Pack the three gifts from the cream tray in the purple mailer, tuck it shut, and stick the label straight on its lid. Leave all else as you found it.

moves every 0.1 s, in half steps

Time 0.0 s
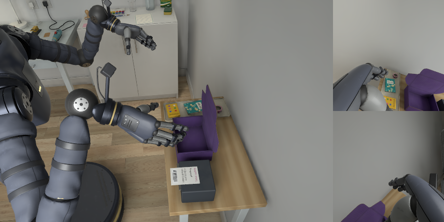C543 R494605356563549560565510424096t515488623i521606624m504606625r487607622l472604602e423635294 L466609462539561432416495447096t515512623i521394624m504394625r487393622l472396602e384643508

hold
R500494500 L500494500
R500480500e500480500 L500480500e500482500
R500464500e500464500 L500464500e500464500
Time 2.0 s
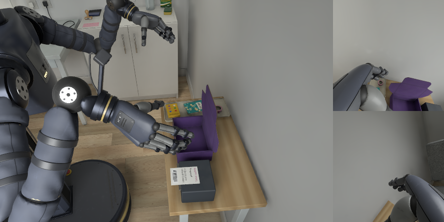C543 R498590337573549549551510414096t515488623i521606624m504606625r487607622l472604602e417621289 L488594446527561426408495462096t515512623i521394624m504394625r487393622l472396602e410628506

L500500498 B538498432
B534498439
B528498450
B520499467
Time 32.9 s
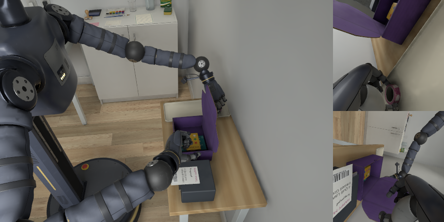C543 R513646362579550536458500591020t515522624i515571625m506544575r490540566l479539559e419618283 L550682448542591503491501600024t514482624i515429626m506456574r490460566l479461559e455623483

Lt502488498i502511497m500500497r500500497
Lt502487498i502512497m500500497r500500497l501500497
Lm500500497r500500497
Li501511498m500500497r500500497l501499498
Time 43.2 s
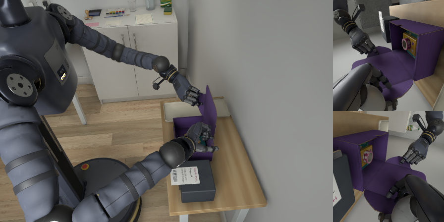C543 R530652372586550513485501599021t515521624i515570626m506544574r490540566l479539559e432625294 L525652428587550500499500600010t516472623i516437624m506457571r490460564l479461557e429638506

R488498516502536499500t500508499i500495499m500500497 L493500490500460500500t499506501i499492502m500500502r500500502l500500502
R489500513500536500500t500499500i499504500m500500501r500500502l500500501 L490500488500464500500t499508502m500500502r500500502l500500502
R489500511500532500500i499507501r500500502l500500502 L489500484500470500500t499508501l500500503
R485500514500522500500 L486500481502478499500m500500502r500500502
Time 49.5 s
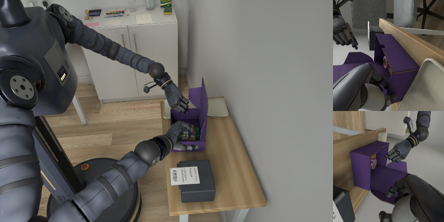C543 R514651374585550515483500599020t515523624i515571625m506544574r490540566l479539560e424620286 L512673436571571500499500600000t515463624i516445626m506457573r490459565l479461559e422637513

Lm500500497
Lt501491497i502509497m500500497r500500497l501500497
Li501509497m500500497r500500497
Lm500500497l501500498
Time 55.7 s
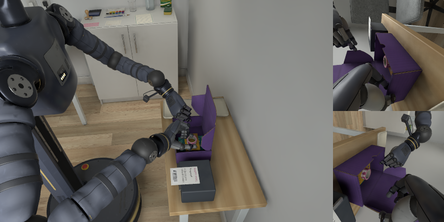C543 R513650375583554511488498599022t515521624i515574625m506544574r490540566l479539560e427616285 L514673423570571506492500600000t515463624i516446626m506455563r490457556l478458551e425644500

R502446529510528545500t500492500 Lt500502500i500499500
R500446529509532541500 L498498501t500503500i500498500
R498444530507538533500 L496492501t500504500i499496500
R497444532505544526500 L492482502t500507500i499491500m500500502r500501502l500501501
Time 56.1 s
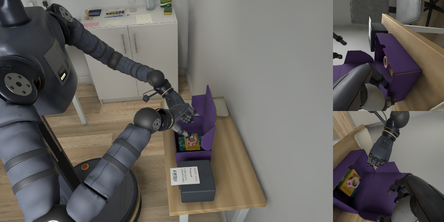C543 R512640380565576498513491599034t515513624i515580625m506544574r490540566l479539560e436622294 L514672423570571506492500600002t515467625i516443626m506455563r490457556l478458551e425644501

R495446533505550517500 L487466504500502500500t500515500i499483500m500503504r500502505l500500503
R497448534507554509500 L481452507501502502500t500521500i499477500m500501507r500501504l500501503
R499456534508552498500 L479436514500502506500t501521500i500477500m500500504r500502506l501502506
R502466531509550489500 L480422518496498509500t500514500m500499506r500501505e514480519
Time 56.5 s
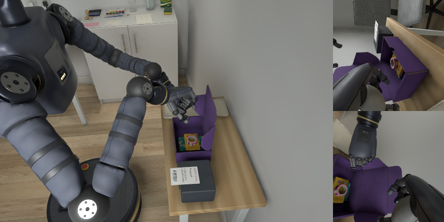C543 R511629387555581480549488587034t515513624i515580625m506544574r490540566l479539560e448628309 L510662424569572505493500600034t515487625i515419626m506457569r490459561l478460555e426641504

R506476528513548480500 L488412522492492517500m500500505r500501504l500500503e520478513
R508482527517546472500 L494410522486486525500m500500504r500500502l500500502
R509488526521542469500 L508414523478480531500r500500502
R513492525524536468500 L523424523475474536500r500500501
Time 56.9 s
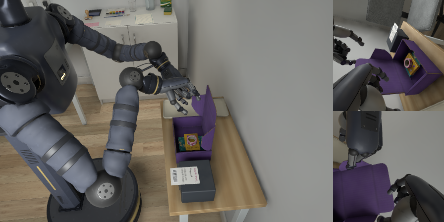C543 R513624392560574471570468563034t515513624i515580625m506544574r490540566l479539560e450636324 L508644429556583503483509598044t515494625i515413626m506457574r490460565l478461559e432636506

R519496522528530465500 L546438524473472539500
R521500517531524462500 L567450525472472541500
R525504514535518461500 L584462524470474542500
R531508514537512463500 L586470526473478539500
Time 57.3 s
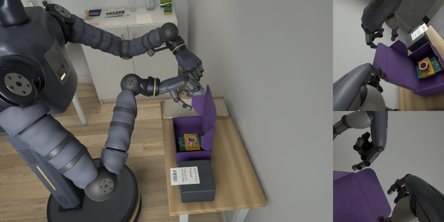C543 R518624397573564474568438539034t515513624i515580625m506544574r490540566l479539560e444644330 L520633434530595493460520589044t515494625i515413626m506457574r490460566l478461559e443629501

R539512512540504466500e467524501 L557484517484486523500
R542516509541498468500e471516494 L521494507494494508500
R537520504540494472500
R528522505537492475500
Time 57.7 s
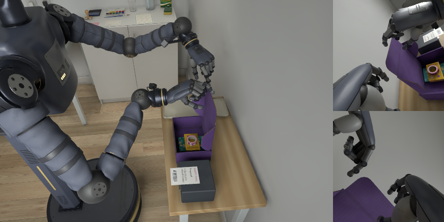C543 R527627399586550491551416517034t515513624i515580625m506544574r490540566l479539560e437648331 L527631436519597487452521585044t515494625i515413626m506457574r490460566l478461559e448625498

R519526503533490483500
R513526503528490488500
R506518500517494493500
hold
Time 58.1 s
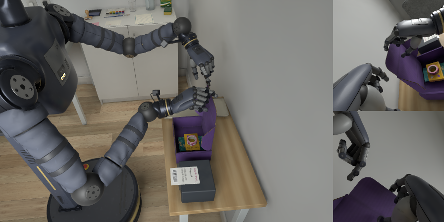C543 R530631401590542505542409503034t515513624i515580625m506544574r490540566l479539560e433651330 L527632436520597487452521585044t515494625i515413626m506457574r490460566l478461559e447626498

hold
R500498500 L500500500
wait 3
R501498498
hold
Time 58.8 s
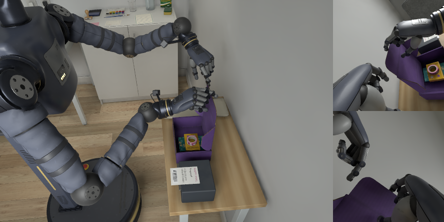C543 R530631400591542506542409503034t515513624i515580625m506544574r490540566l479539560e433651330 L527632436520597487452521585044t515494625i515413626m506457574r490460566l478461559e447626498

hold
hold
R496504499502500485500
R489510499502500470500
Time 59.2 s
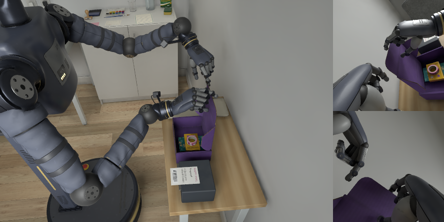C543 R530631400593536506536407502034t515513624i515580625m506544574r490540566l479539560e432651330 L527632436520597487452521585044t515494625i515413626m506457574r490460566l478461559e447626498

R485514500502500462500e490504494
R487510499502500462500
R489512499502500462500
R487516499502500462500
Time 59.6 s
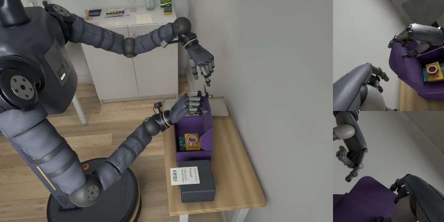C543 R527633400599509506509400501035t515513624i515582625m506544574r490540566l479539560e431651330 L527631436520597487452521585044t515494625i515413626m506457574r490460566l478461559e448626498

R485520500502500464500i500498500
R485522500503498466500
R485524500501498475500i499496500
R483528499502500485500t500504500i500496500
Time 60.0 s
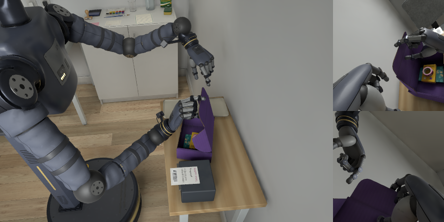C543 R524636400599487507487401499036t515513624i515584625m506544574r490540566l479539560e434651332 L527631436520597487452521585044t515494625i515413626m506457574r490460566l478461559e448626498

R483530499501502498500t501508500i501490500m500500498r500501498l500500498
R485530498499502511500t501513499i501484499m500500497r500500497
R488530495498500523500t501515497i501478498m500500497r500500497l501500497
R490530494498500532500t499492500i499495500m500500502r500500502l500500501
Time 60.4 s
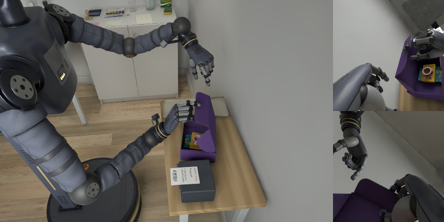C543 R520642400600496507496400500015t516528623i516572624m506544571r490540563l479539557e430652332 L527631436520597487452521585044t515494625i515413626m506457574r490460566l478461559e447626498

R489522497498500536500r500500502
R485516498496500538500i499508501l500500502
R487512499498500538500r500500501
R491510498498502538500
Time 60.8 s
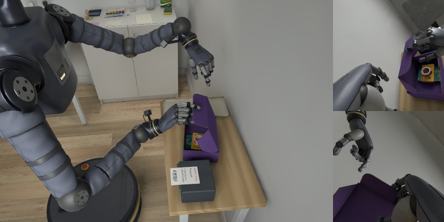C543 R517646400597523506523403501037t515513624i514586625m506544574r490540566l479539559e423654328 L527631436520597487452521585044t515494625i515413626m506457574r490460566l478461559e448626498

R493508498498502538500i500496500
R494506500498500536500i501493500
R498504499498498523500i501492500
Ri501491500
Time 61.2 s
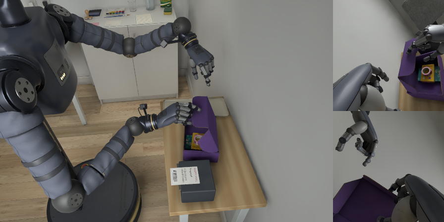C543 R516647399591542506542409503036t515513624i515584625m506544574r490540566l479539559e418655327 L527631436520597487452521585044t515494625i515413626m506457574r490460566l478461559e448626498

Ri500491500
Ri500492500
Ri500493500
Ri501493500
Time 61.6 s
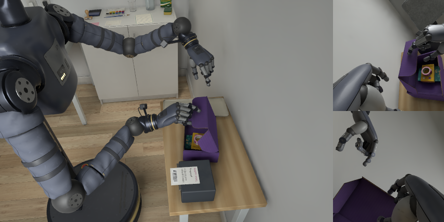C543 R516647399591542506542409503034t515513624i515581625m506544574r490540566l479539559e418655327 L527631436520597487452521585044t515494625i515413626m506457574r490460566l478461559e448626498

hold
hold
hold
hold
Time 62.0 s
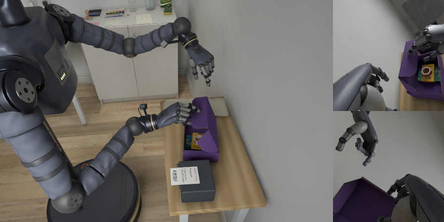C543 R516647399591542506542409503034t515513624i515579626m506544574r490540566l479539559e418655327 L527631436520597487452521585044t515494625i515413626m506457574r490460566l478461559e448626498

L510522485488514495500
Ri500496499 L518542468476526488500
L518548462478530488500
L514540461484526488500
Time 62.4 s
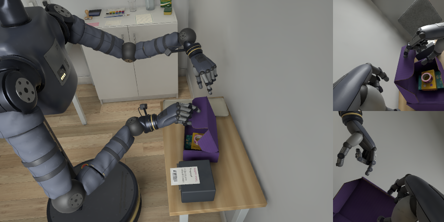C543 R516647399591542506542409503034t515513624i515580625m506544574r490540566l479539559e418655327 L531639429523593471469535588044t515494625i515413626m506457574r490460566l478461559e446630494

R500502500 L507528459493520491500
Ri501496500 L500524456503514495500
L498518457505512496500
L497518461506512498500
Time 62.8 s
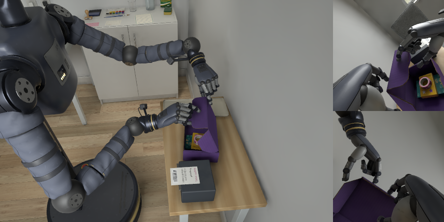C543 R516647399591542506542409503034t515513624i515580625m506544574r490540566l479539559e418655327 L531644420523592469480536591044t515494625i515413626m506457574r490460566l478461559e448630488

R500506500i500496500 L497512476504508499500
R500512500 L500504492
R502516499i500496500
R506516498
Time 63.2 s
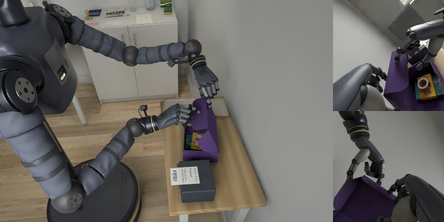C543 R516649399591542506542409503034t515513624i515581625m506544574r490540566l479539559e418655327 L531645418523592469483535592044t515494625i515413626m506457574r490460566l478461559e450630486

R508516500
R508514500
R504510499
R502506499
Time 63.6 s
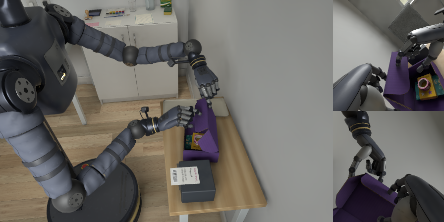C543 R517651399591542506542409503034t515513624i515581625m506544574r490540566l479539559e418655328 L531645418523592469483535592044t515494625i515413626m506457574r490460566l478461559e450630486

Ri501495500
hold
Rt501496500i501499500
R500498500t500489500i500507500
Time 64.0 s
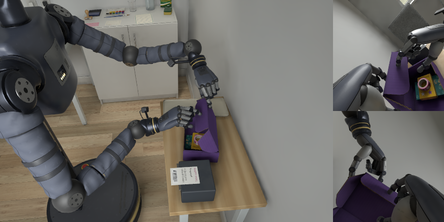C543 R517651399591542506542409503037t515511624i515582625m506544574r490540566l479539559e418655328 L531645418523592469483535592045t515494625i515412626m506457574r490460566l478461559e450630486

R496492501i500509500
R496488499i500509500
R496488499i500506500
R496488499i500504500e505496495 Li500501499
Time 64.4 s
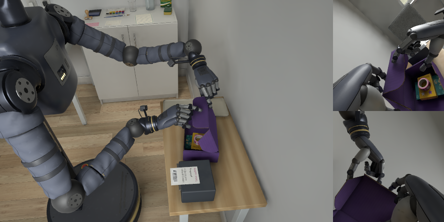C543 R516649399591542506542409503051t515502624i515593625m506544574r490540566l479539559e418655327 L531645418523592469483535592045t515494625i515412626m506457574r490460566l478461559e450630486

R498488499
R499488498498500501500i500499500
R499488498496498501500 Li500501500
R498486492485494500500i500498500
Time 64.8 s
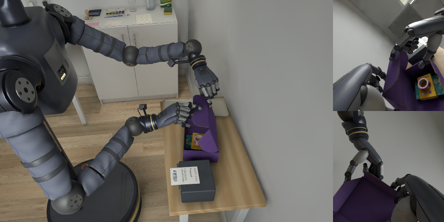C543 R516647399590543506542410505051t514502624i515593625m506544574r490540566l479539559e419655326 L531645418523592469483535592044t515494625i515413625m506457574r490460566l478461559e449630486

R498486484473488499500i500498500
R499488475460484499500
R498488471454480498500
R496490470449478498500 Li500499501
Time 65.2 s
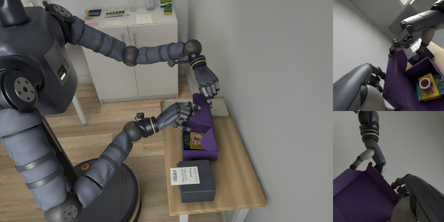C543 R515644394590543504539416537051t514502624i515592625m506544574r490540566l479539559e421648314 L531645418523592469483535592044t515494625i515413625m506457574r490460566l478461559e449630486

R496488470449478498500e527436420
R496488472450478499500e531428425
R498490471450478499500e531422431
R500490471449478498500
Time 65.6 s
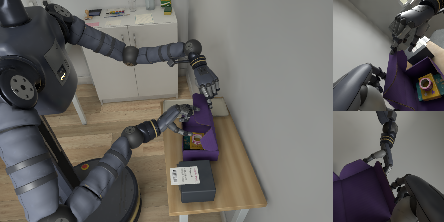C543 R515642387590543502529436571051t514502624i515592625m506544574r490540566l479539559e427634298 L531645418523592469483535592045t515494625i515412626m506457574r490460566l478461559e450630486

R502490470453476494500
R506490476458470491500
R511490478461464488500
R514490482465462485500
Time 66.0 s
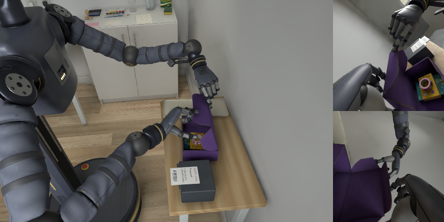C543 R516639383592538511506460591051t514502624i515592625m506544574r490540566l479539559e430618288 L531645418523592469483535592045t515494625i515412626m506457574r490460566l478461559e449630486

R514492484469462484500
R509496489479476491500
hold
Ri500499500
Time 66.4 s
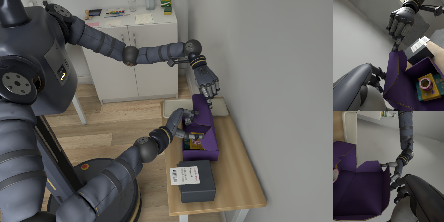C543 R518638381592534519491472595051t514502624i515592625m506544574r490540566l479539559e431612285 L531645418523592469483535592045t515494625i515412626m506457574r490460566l478461559e449630486

hold
hold
hold
R507510502497484497500 L498498501502494499500
R515520502493470496500 L495494504502490501500
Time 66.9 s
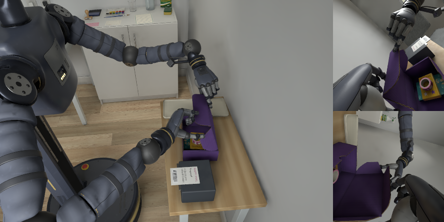C543 R519640382591534526483473595050t515502624i515591625m506544574r490540566l479539559e430614286 L530645418523593471480534592045t515494625i515412626m506457574r490460566l478461559e449630486

R516530498491474496500 L493494504502488501500
R513526501491482496500 L495496504502488501500
R510524506487494497500 L499498502502492501500
R510520507485504498500
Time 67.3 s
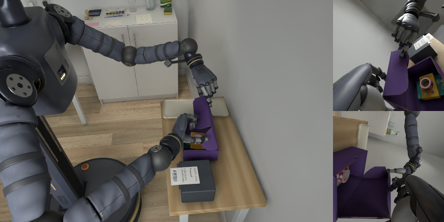C543 R521645382588534532473481595051t515502624i515591625m506544574r490540566l479539559e430620289 L530644419524593474474532591045t515494625i515412626m506457574r490460566l478461559e448631488

R507512504489506499500 L500500500
Ri501500500
Lt501494500i501505500l501500500
Lt501483499i501515499m500500497r500500497l501500498
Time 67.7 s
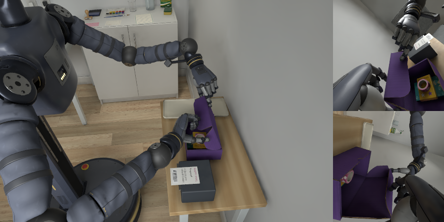C543 R522646383589535529475484596051t515502624i515591625m506544574r490540566l479539559e433617289 L530644419524593474474532591041t515492625i515415626m506457574r490460566l479461559e448631488

Ri501500501 Lt502474497i502524497
Lm500500497r500500497l501500497
R503500503500498500500t500507500i500490500 L499500498t501482497i502518497m500500497r500500497
R504502505504492499500e486538516 L499502496500500500500t499489498i501510498m500500497l501500498
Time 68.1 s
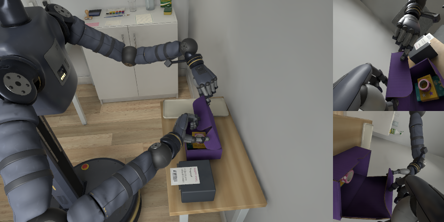C543 R522646383589534531473484595046t515505624i515588626m506544574r490540566l479539559e433617289 L530644418524593474473533591015t518474624i515432624m506457569r490460562l479461556e448631488

R505504503506486500500t500506501i500490500 L500502492t498494499i501506499m500500497r500500497l500500498
R504506501508484500500t501507500i501496500 L500502492499498498500t497498500i500502500m500500497l500500498
R507504502508484500500t502522499i502482499m500500497r500500498l500500498 L501502489t498500500i500500501m500500497r500499497l500499498
R505504505508484500500t503536494i503469495r500500497e497536526 L501504489t498500500i500499501m500499498r500499499
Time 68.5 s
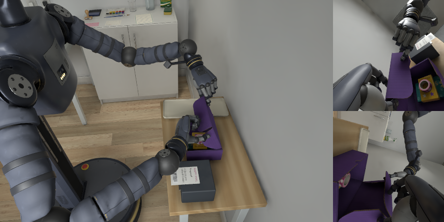C543 R523646384584532543462479590027t516517624i515576625m506544573r490540565l479539558e430627294 L530644417525593474472533590016t517475624i515431625m506456566r490459559l479460553e447632487

R506504507508484500500t503534492i503470493m500500497l501500497 L501504489498500501500t498500500i500497501m500499501l500499500
R506504507508486500500t501524493i502480494m500500497r500500497 L502502491t498501500m500500503r500500502l500500502
R506500507506488500500t500516496i502487496m500500497r500500497l501501498 L497502490498500499500i501498500m500500504r500500503
Rt498507499i501495499m500500497l500500498 Li501499500l500501503
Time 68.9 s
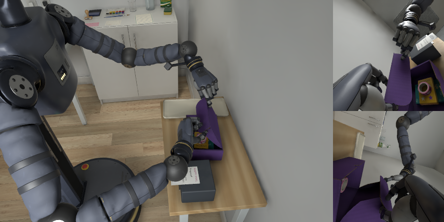C543 R523647385579530553454473585007t519531623i516562623m506544569r491540561l479540555e430632298 L530645416526593473472534590023t514481624i515429625m506456569r490459561l479460555e447632486

Rt497503500i500501501m500500497r500500497l500500498 Lt501497500m500500503r500500502
Rt497501500i500504501m500500497l500500498 Li500499500r500500502l500500502
Rt497499500i500506502m500500497r499501498l500501498 Lm500500502
Rt497499500m500501499 Lm500500502r500500502
